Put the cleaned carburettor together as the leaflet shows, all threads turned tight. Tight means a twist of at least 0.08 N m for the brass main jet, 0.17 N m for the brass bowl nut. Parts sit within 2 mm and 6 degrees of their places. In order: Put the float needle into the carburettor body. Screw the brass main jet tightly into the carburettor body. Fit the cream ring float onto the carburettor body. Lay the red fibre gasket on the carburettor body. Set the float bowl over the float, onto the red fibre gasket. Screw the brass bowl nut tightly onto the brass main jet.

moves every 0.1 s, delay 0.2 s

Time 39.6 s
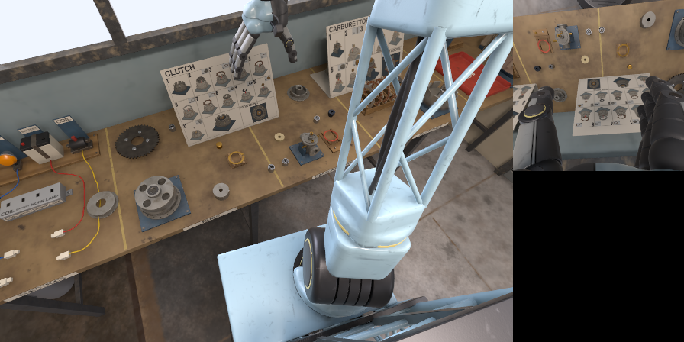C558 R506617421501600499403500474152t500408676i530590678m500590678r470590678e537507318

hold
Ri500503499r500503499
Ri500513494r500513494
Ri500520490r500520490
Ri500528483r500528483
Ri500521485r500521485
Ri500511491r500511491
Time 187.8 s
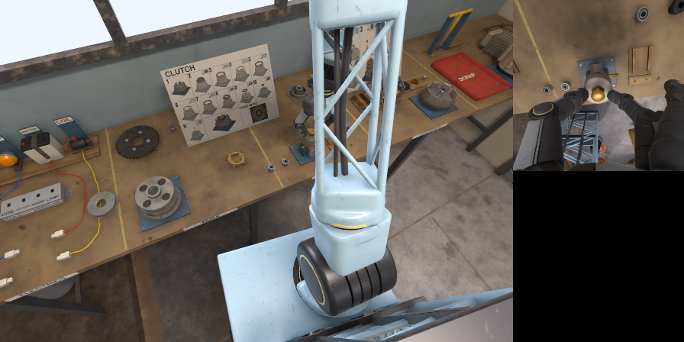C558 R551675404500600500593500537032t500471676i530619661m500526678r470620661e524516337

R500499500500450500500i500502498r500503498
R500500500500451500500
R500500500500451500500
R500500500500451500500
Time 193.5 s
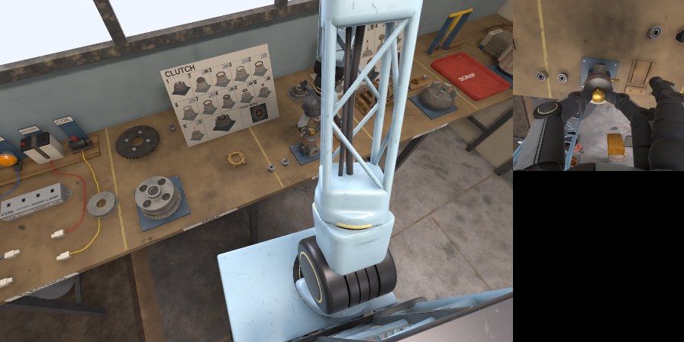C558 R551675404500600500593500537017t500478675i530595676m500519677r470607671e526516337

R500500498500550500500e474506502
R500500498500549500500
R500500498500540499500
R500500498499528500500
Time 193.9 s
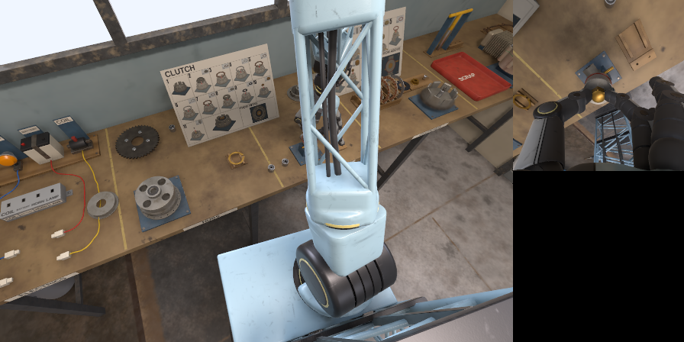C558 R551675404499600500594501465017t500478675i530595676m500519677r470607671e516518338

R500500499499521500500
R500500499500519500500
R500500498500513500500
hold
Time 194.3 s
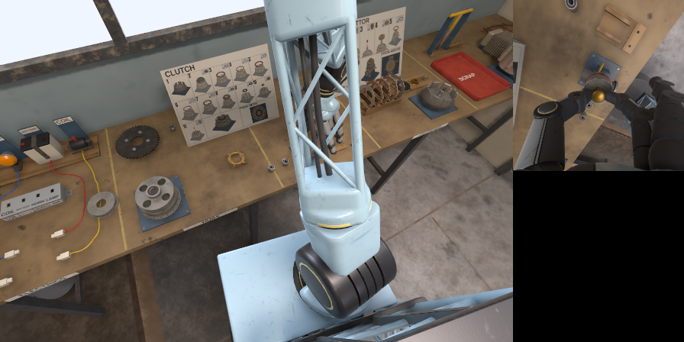C558 R551675404500600500571500430017t500478675i530595676m500519677r470607671e509520339

hold
hold
hold
hold
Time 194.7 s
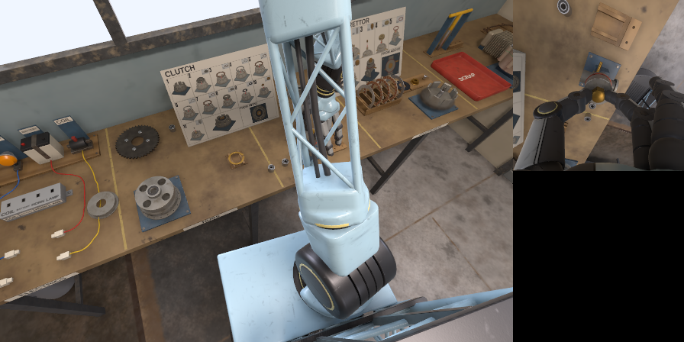C558 R551675404500600500565500424017t500478675i530595676m500518677r470607671e508520339

Rt500513495m500479491
Rt500499500m500499500
Rm500501500
R499500499
Rt500500499
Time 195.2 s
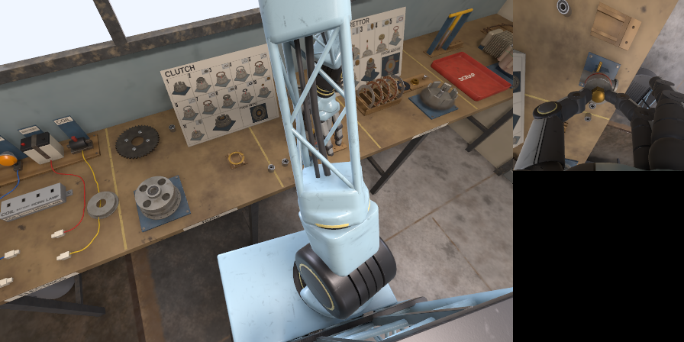C558 R551675404500600500565500424020t500476676i530595676m500519678r470607671e508520339

R500499500m500501500
R500491500t500496500i500502499m500505500r500501499
R500481499t500491500i500515492m500511500r500508494
R500469498t500488501i500520488m500513500r500511492
R500460497t500487500i500520487m500512500r500511492
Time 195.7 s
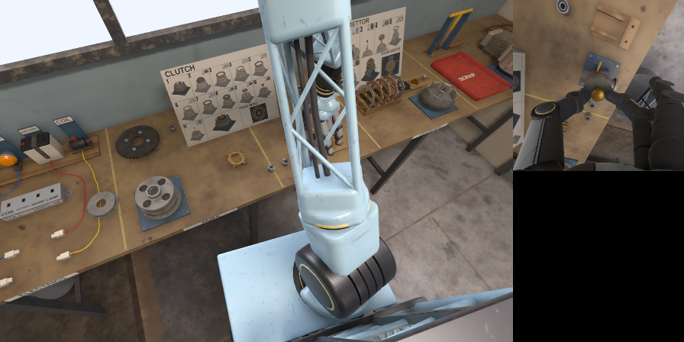C558 R551673403500600500565500424027t500473675i530597676m500523678r470607671e508519336

R499456492i500514490m500509500r500507495
R499456485t500495500i500510492m500505500r500509492
R499460477i500506495r500506495
R499465473
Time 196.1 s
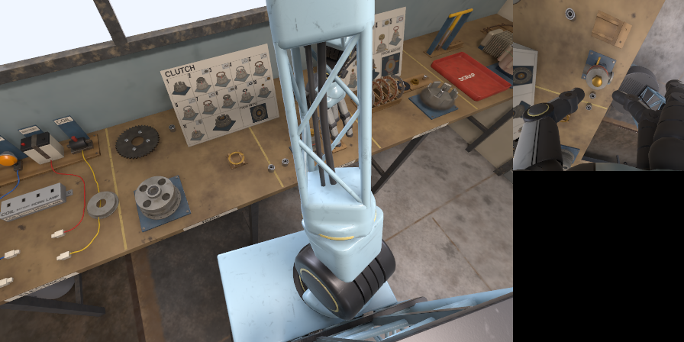C558 R551656401500600500565500424053t500461676i530620661m500537678r470617664e512510320

R499473475i500503497r500505496
R499481479r500504496
R499490488
Ri500503497r500503497
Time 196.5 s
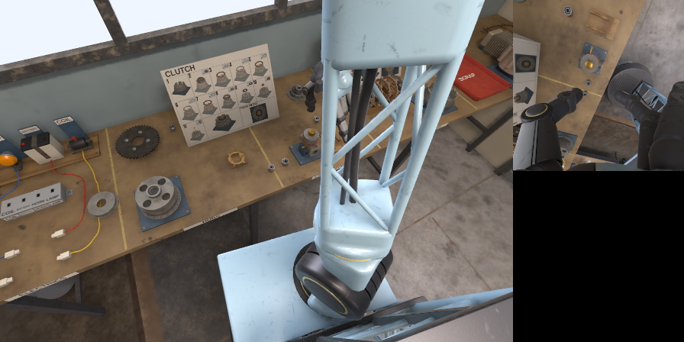C558 R550643392500600501565501424055t500460676i530624658m500538678r470622660e520504304

Rr500504496
hold
hold
Rr500503497
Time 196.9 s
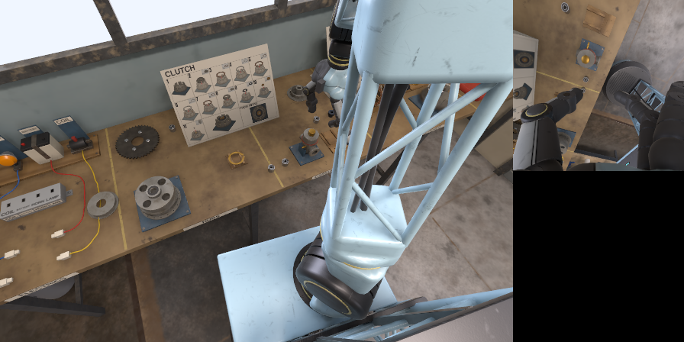C558 R550640389500600500565500424055t500460676i530622660m500538678r470621660e525502299

hold
hold
Rr500503497
hold
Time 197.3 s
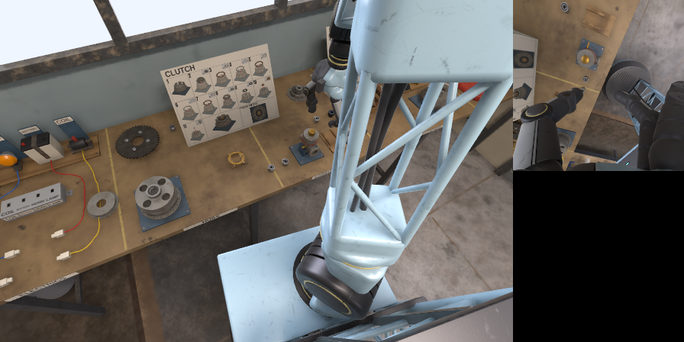C558 R550640389500600500565500424055t500460676i530622660m500538678r470621661e524502299

hold
Rr500503497
hold
Rr500503497
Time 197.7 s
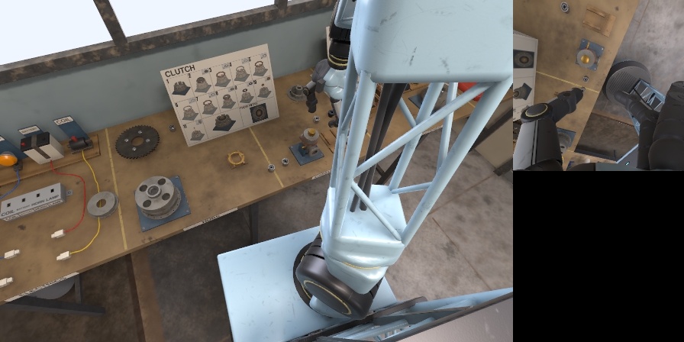C558 R550640389500600500565500424055t500460676i530622660m500538678r470620661e524502299

Rr500503497
Rr500506494
done
